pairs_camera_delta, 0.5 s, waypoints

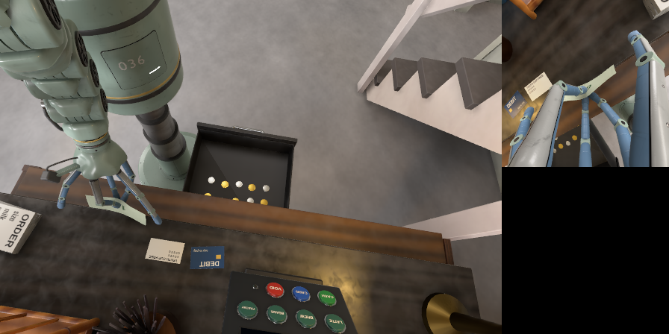R -332 88 633, -13 69 71, 10 -70 70, 0, tips 0 -4 193, 115 -37 182, 4 6 194, -4 6 194, -115 -37 183. Camera 866, 8 -38 -92

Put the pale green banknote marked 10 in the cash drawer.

position x=+179 y=-65 z=+51 rotation rx=+0.2 ry=-1.8 rz=+1.5 thumb thumb_x=+0 thumb_y=+12 thumb_z=-5 index index_x=+1 index_y=+0 index_z=+0 middle middle_x=-6 middle_y=-9 middle_z=-5 ring ring_x=+6 ring_y=-9 ring_z=-5 little little_x=-1 little_y=+0 little_z=-1
